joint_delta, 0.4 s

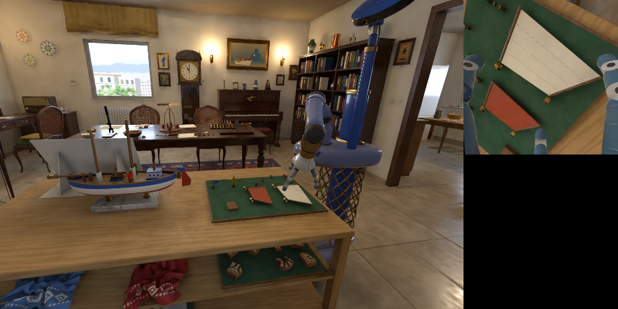R joints -46 66 19 50 -28 87 -23, 421 415 112, -3 -38 -93, 4 92 -38, 142, tips 0 -82 146, 72 41 147, -71 41 147. Torso joints 575. Base. Camera 886 1214 507, -19 -93 -31, -98 20 2

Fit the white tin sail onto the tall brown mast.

R500511498503499487502500i500500500m500500500 B500500500
